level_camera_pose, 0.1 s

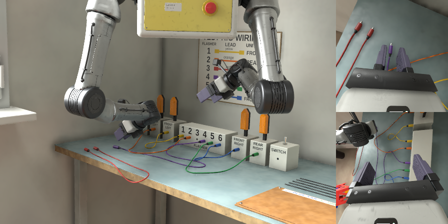R 158 229 1703, -70 61 37, 54 12 83, 94. L -175 394 1750, -64 61 47, 59 0 81, 27. Base. Camera 456, 0 17 99, 100 -2 0
R540557676430561537554512583094 L456599688436561547559500581027 B500500500

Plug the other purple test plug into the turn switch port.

L454605689433556548559500581027
